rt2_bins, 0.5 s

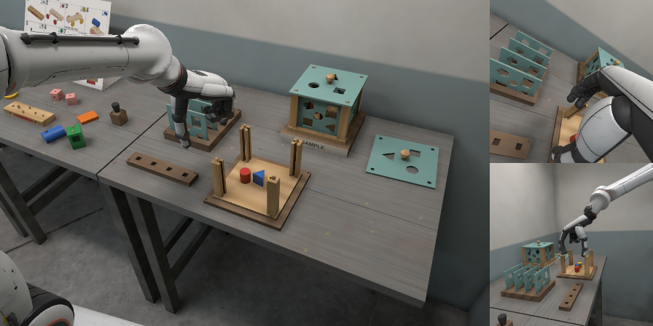R 598 -69 165, 4 1 -100, 92 -40 3, 92, tips 21 10 177, 33 123 178, 9 123 178, -14 57 94, -30 55 85. Base. Camera -77 -391 711, 71 23 -67, 28 -96 -3

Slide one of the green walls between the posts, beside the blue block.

0 175 168 123 128 133 151 159 128 140 128 128 112 128 128 112 128 128 128 128 128 128 128 128 128 128
